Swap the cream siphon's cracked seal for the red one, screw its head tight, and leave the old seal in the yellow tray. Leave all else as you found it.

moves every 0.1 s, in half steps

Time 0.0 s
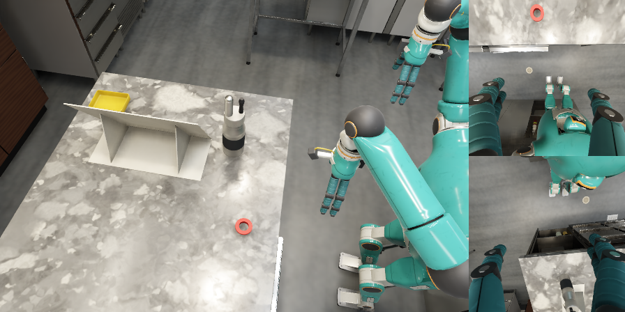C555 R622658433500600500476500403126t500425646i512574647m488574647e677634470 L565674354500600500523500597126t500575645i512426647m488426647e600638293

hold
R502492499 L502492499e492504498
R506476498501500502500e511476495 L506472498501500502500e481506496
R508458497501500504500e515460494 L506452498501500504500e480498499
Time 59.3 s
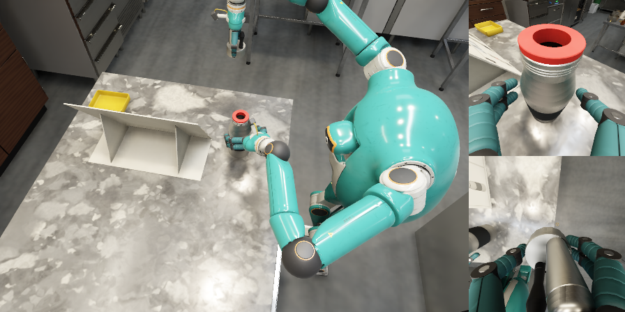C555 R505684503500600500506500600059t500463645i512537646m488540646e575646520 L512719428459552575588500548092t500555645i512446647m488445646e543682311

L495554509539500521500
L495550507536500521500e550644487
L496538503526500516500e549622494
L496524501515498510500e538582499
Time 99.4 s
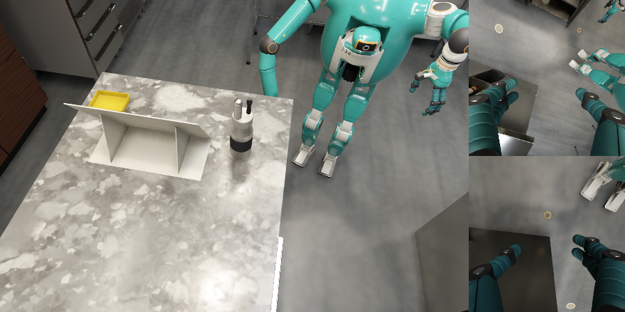C555 R557856540500600500600500501080t500451645i512548647m488548647e546728566 L665694449500600500482500598092t500555645i512446647m488446647e734658470

R503510505e495512505 L500510498e498514492
R506518507502500500500e488524511 L500520498502500500500e497526486
R506526507e482532514 L500528498e496536480
R500526502500500498500e478536511 L500528498502500500500e498540480
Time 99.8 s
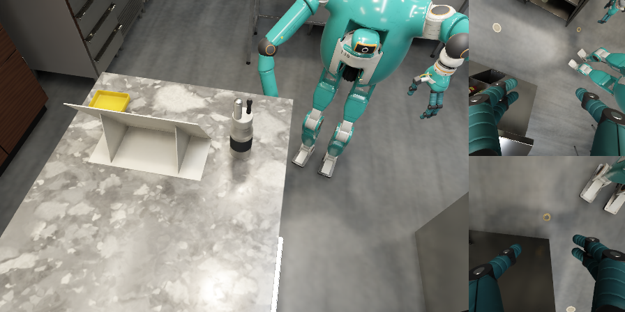C555 R558860542500600501600500501080t500451645i512548647m488548647e544733568 L665699449500600501482499598092t500555645i512446647m488446647e733663467

R502534502500500498500e476542511 L500534498e498548478
R500538500500500500500e474550511 L500538500e498554478
R500542498e476556513 L500542502e498560478
R499546496e483560516 L500546502e498562480
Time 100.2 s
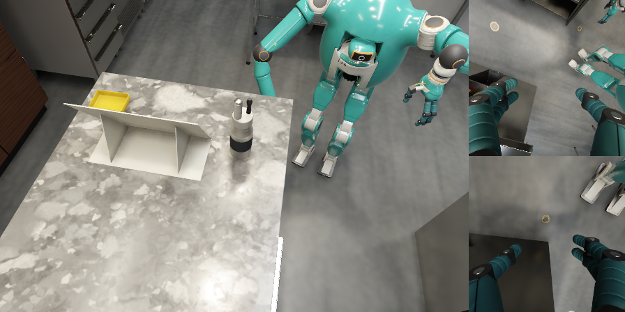C555 R558869543501600502600499501080t500451645i512548647m488548647e539744570 L665708449500600502482498598092t500555645i512446647m488446647e733675463

R499548496e489560516 L500548500e499558484
R500546498e491556514 L502544500e497554486
R497538496e488550513 L502536502e495552487
R497536496e488546511 L500534502e496550489
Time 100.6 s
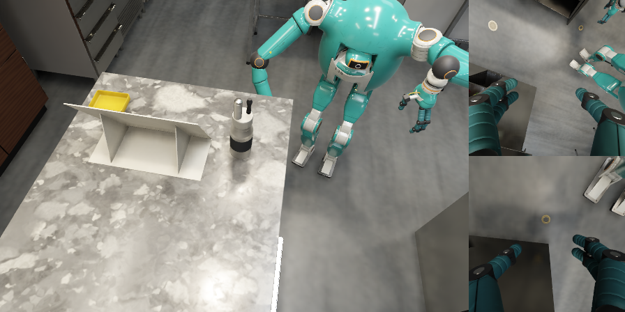C555 R558879542501600502600499500080t500451645i512548647m488548647e537756574 L665718449500600502482498598092t500555645i512446647m488446647e733688459

R500538498e490546510 L500538500e496548489
R502540498e492550512 L500540500500500498500e496550489
R499538496e493548514 L500538500e496550491
R497540496498500500500e496548511 L500540500500500500500e498550492
